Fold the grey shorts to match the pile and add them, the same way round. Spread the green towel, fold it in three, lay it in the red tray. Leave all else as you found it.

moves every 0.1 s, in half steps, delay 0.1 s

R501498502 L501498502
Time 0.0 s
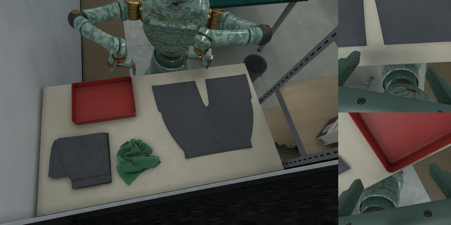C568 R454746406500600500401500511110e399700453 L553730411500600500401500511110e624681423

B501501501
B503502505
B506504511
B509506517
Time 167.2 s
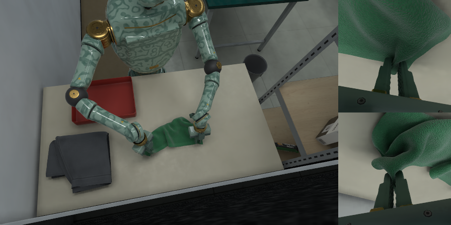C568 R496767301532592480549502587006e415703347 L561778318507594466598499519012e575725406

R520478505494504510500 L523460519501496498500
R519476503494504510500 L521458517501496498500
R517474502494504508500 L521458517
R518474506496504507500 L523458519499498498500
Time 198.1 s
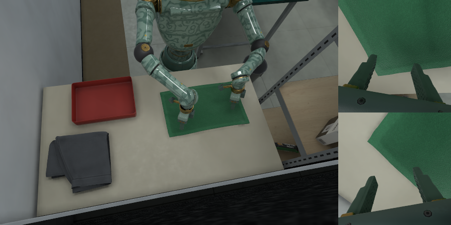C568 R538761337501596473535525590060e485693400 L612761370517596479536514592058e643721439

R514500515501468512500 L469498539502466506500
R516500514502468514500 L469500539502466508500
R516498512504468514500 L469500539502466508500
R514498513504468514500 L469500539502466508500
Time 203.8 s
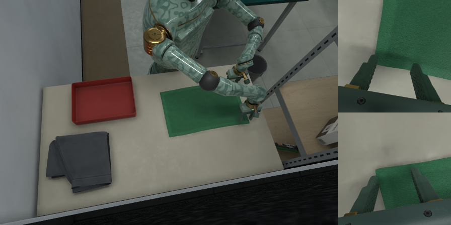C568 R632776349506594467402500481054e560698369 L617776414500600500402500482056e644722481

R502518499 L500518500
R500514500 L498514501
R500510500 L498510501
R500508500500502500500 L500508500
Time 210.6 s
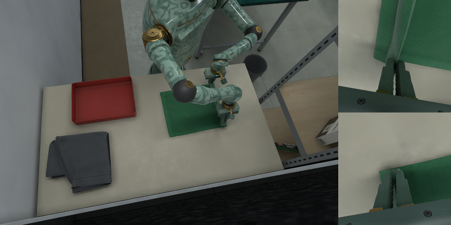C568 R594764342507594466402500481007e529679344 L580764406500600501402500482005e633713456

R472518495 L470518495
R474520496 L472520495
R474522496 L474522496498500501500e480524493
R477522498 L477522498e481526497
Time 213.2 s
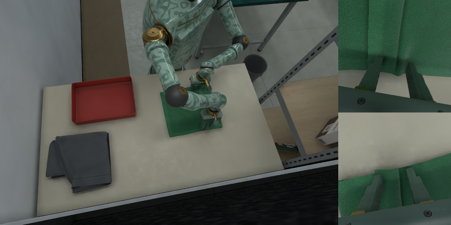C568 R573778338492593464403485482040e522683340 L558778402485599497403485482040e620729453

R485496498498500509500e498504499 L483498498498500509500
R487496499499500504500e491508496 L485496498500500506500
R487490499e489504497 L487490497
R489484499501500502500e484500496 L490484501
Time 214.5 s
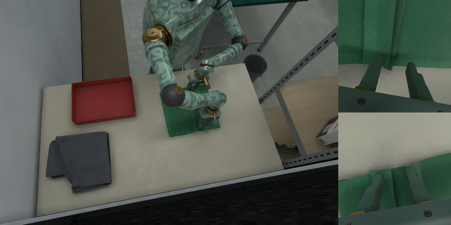C568 R568772337486592463404478482040e518681339 L553772401478598496404478482040e618728451

R533502508500500494487 L543504507500500494492
R533506508500500494500 L543506507500500494500
R529508507500500494491 L537508507500500494491
R524508504 L528508505501500496500
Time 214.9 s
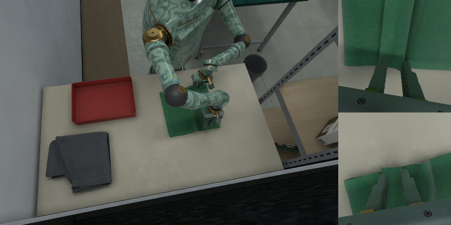C568 R574773338489592463403482482023e521682340 L561773403482598496403481482023e623727454

R519512503501500498500 L522512505501500498500
R516516504 L517516504
R513518503 L513522503
R509522502 L509522502
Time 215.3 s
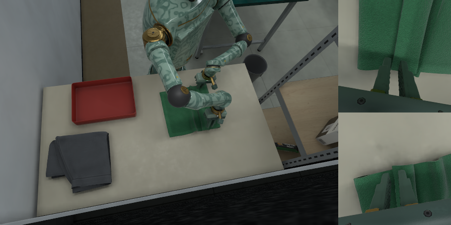C568 R578775339491593464403484482014e524685341 L566776404484599497403484482014e625728456

R505520503 L502520501e494518510
R501516502 L501516502e493516506
R500512500 L500512500e495512503
R500510500 L500510500
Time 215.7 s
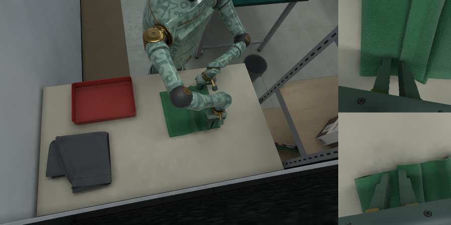C568 R580780339491593464403484482014e527688342 L567780404484599497403484482014e624731458

L500508500
R500506500
hold
R502504501 L502506501
R504504501 L507508502
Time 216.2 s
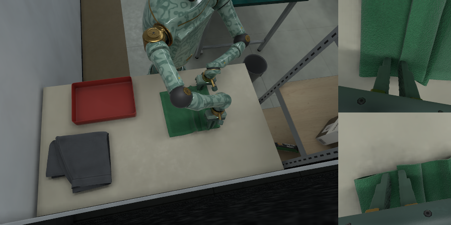C568 R580780339491593464403484482014e527689342 L567780404484599497403484482014e624732459

R509504502 L511508503
R513504503 L517506504
R517506504 L524506504
R521506503 L526508506
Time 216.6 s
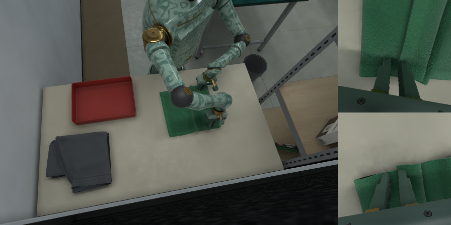C568 R581780339491593464403484482014e528689343 L568780404484599497403483482014e625732460

R524504504 L528508505
R526504506 L533506506
R530504505 L539506506
R526504504 L533508506
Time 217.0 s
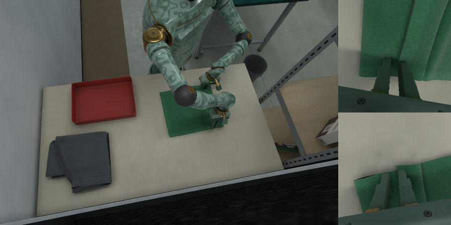C568 R586780340491593464403484482014e532690344 L574780405484599497403483482014e628731463

hold
hold
hold
R498506501501500496506 L500508500502500493506
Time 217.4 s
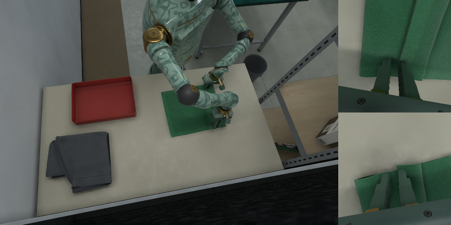C568 R589780341491593464403484482014e535690346 L578780406484599496403483482014e630731465

R496508499502500491513 L498508501502500491513
R491508498502500491500 L496508499502500491500
R491508498502500493509 L494508500502500491510
R489506499500500494500 L492508500502500493500
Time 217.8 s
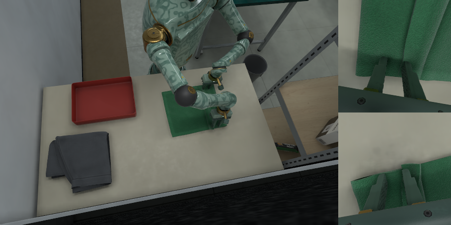C568 R589780341496593464402489482027e532690344 L577780406488599497402488482026e629730463

R489508497501500496509 L492508500502500493509
R487506497501500498500 L489508499
R487506497501500498508 L489508499501500498509
R487506497501500498500 L487508499501500498500
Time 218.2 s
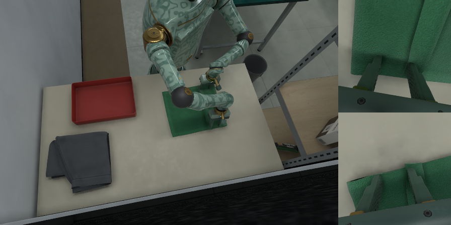C568 R587780341500594465402493481043e528690342 L576781405493600498402493482043e628728460

R489508497501500498509 L489508499501500498509
R487506497 L487508499
R489506497500500500507 L489508499499498498508
R489506497500500500500 L489508499
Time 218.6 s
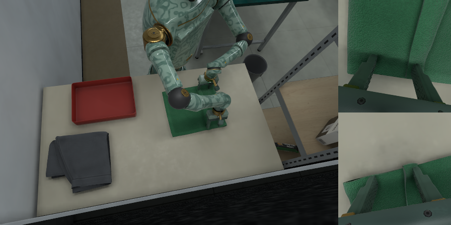C568 R585781340502594466402495481059e525690341 L574781405495600499402495482058e626728457

R489506497 L492506500
L494506500502500499500
hold
hold
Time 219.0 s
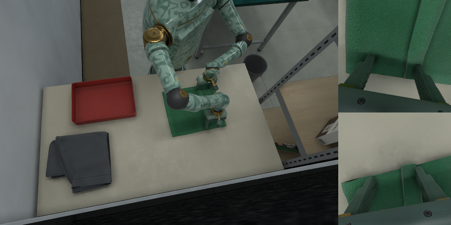C568 R583781340503594466402496481066e523690340 L572781405496600499402496481065e625727456

hold
R496504499501500496500 L498504501501500496500
R496502499502500491496 L498502501502500491496
R494500500 L494502500
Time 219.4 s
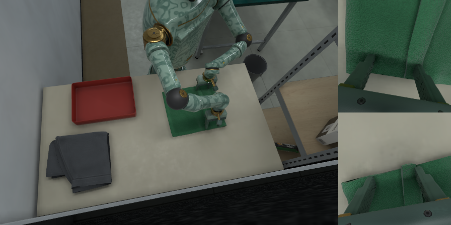C568 R583781340504594466402498481066e522690340 L572780404497600499402497481065e625727455

R491502498 L492504500501500498496
R489502499 L492504500
R489502499 L492504500500500500496
R489502499500500500496 L490504501
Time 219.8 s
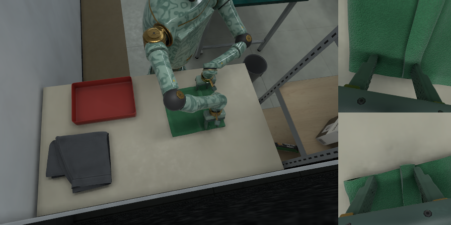C568 R582780340507594466402500481062e520690339 L571780404500600500402500481057e623726454

R489502499 L490504501499500498496
R489502499500500500496 L489504499
R489502499 L489502499500500500496
R489502499500500500496 L489504499
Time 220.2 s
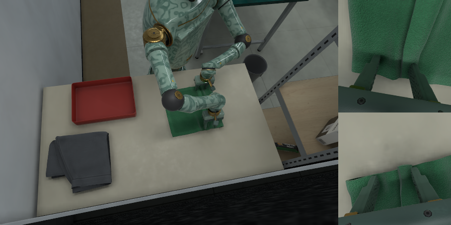C568 R580780339507594466402500481053e518690339 L569780404500600500402500481048e622726453

R489502499 L492504500500500500496
R489502497500500500496 L492502500
R489502497 L489502499502500499496
R489502499500500500496 L489504499
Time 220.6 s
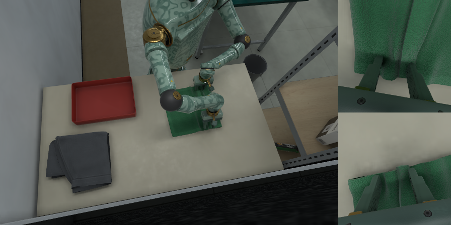C568 R578780339507594466402500481045e516690338 L567780404500600500402500481040e621726452

R489502499 L489502499499500498496
R489502499500502500496 L490502501e491508498
R489500499 L490502501500500500496
R492500500501500502496
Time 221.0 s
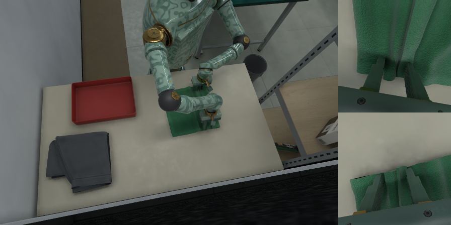C568 R577780339507594466402500481037e515690338 L565780403500600500402500481032e620726451

R496502499 L496502499500500500496
R498502501500500500496
L500504500500500500496
R500500500500500500496
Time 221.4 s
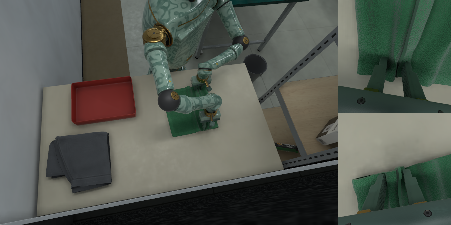C568 R576780338506594466402500481030e514689338 L565780403500600500402500481025e619726450

L501502502500500500496
R500502500500500500496
L500504500500500500496
R500502500500500500496
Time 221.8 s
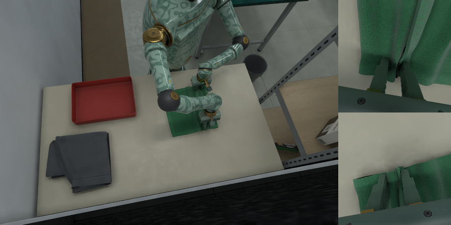C568 R576780338506594466402500481023e514689338 L565780403500600500402500481021e619726450

hold
R500502500502500499496
R500502500500500500500
R500502500499500504504 L501506502500500506500
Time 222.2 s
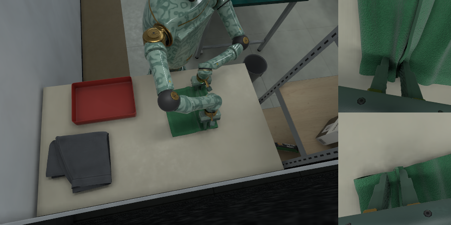C568 R576780338506594466402500481018e514690338 L565780403500600500402500481019e619726450

R500504500499500511511 L502508501499500511509
R504504501 L507508502
R509504502499500504506 L509506504501500504507
R511504501 L511504503
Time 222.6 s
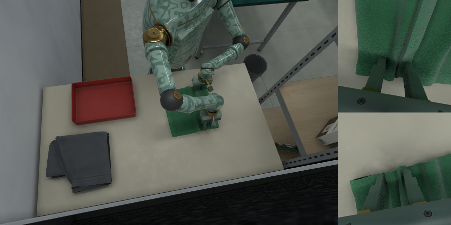C568 R576781339502594466402495481029e517689339 L565780403495600499402495482029e621728453

R511504501500500500507 L513506503500500500506
R513504503 L515506502
R513504503500500500506 L513506503500500500507
R513504503 L513506503
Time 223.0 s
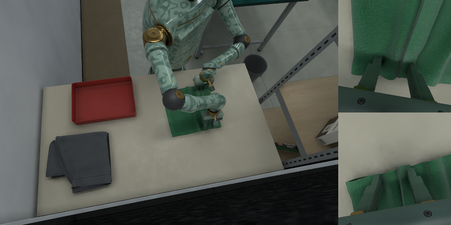C568 R578781339502594465402495482042e519689339 L567780404495600499402494482042e622728454

R511504501500500500507 L515506502501500498506
R513504501 L516506504
R513504501502500499507 L516506504499500498506
R513504503 L515506502
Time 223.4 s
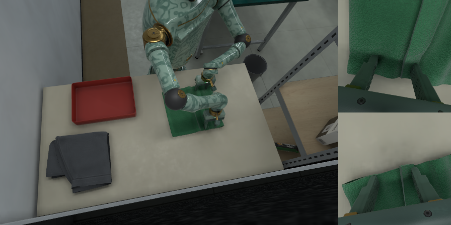C568 R580781339502594465402495482054e522690340 L569780404495600499402495482054e624728455

R511504503499500498506 L515506502502498499507
R511504503 L515506502
R511504501 L513506503501500498500
R508504500 L511506503
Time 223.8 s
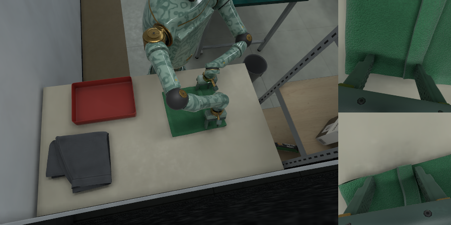C568 R583781340503594466402496482066e523690340 L572781405495600499402495481066e625728456

hold
hold
hold
L500506500500500500507
L496506499499500498512
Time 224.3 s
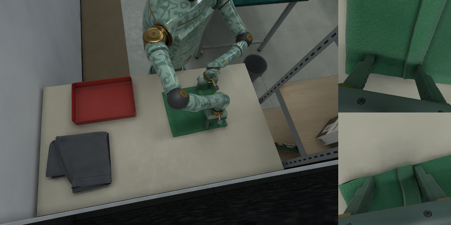C568 R584781340503594465402496482066e524690341 L573781405496600499402496482066e626727457

L494506500
L494504500501500498506
L492504500
L494504500
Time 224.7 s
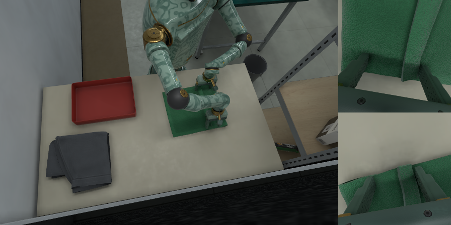C568 R584781340503594465402496482066e524690341 L572781405497600499402497482084e625727456

hold
hold
R500502500502500493500 L496500501501500496500
R500498500504500484500 L498498501501500489500
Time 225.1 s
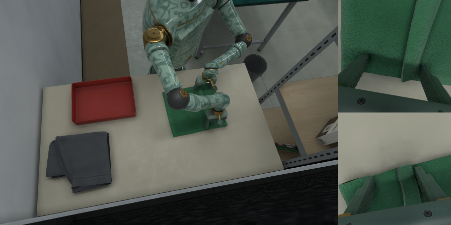C568 R584781340503594465402497482066e524690341 L572781405498600500402498482084e624727455

R498496501503500481500 L498496501502500485500
R498494501503500481500 L500494500502498485500
R500496500503500487497
R500498500500500494496 L500498500501500496500
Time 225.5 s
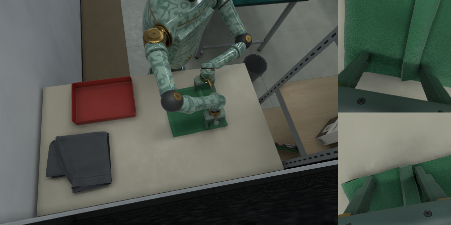C568 R584780340515594468402509482067e517691338 L571780405507600501402507481084e622723451

hold
L498500501500500500497
R496500499 L496502499500500500500
R496500499500500500497 L492502500
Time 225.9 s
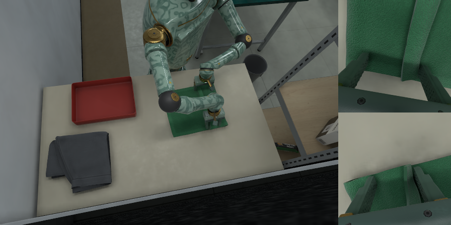C568 R584780340517593468402512482063e515692338 L571780404509600502402509481083e622723450

R494500500 L490500501499500498497
R494500500500500500497 L489500499
R494500500 L489502499499500498497
R494500500500500500497 L489502499
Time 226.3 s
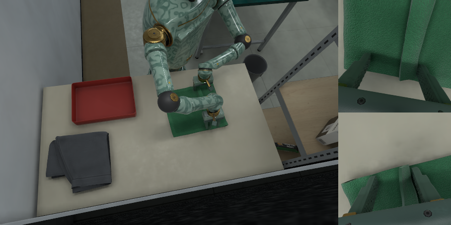C568 R583780340517593468402512482057e514692338 L570780404509600502402510481077e620722449

L489500499500500500497
R494500500500500500497 L489502499
R494500500 L492502500499500498497
R494500500500500500497 L490502501e489506497
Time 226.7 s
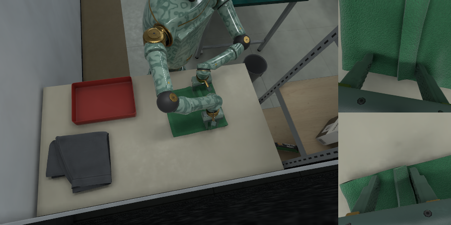C568 R582780340517593468402512482051e513692338 L568780404510600502402510481071e619722448

R494498500 L489500499501500498497
R492498500500500500497 L491502498
R492500500 L494502500499500498497
R494500500500500500497 L494500500
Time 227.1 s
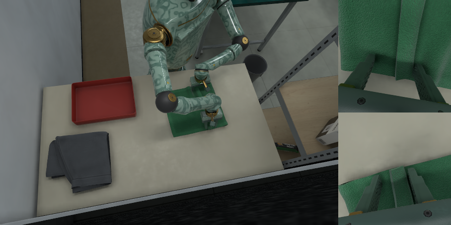C568 R581780339517593468402512482045e512692337 L566780403511599502402511481064e617723446

R494498500 L494500500500500500497
R494498500500500500497 L494500500
R494498500 L494500500500500500497
R496498499500500500497 L494498500
